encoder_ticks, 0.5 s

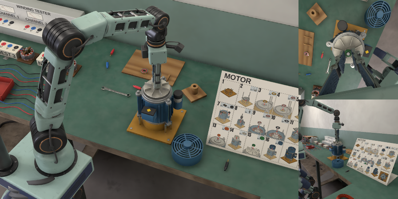R joints 41 13 21 100 -5 68 34, 444 -167 235, 0 0 -100, -78 -62 0, 21. Torso joints 295. Camera -557 -752 1358, 58 36 -73, 51 -86 -2
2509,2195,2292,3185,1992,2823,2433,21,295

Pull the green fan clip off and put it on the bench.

2558,2190,2259,3137,2003,2873,2345,12,295
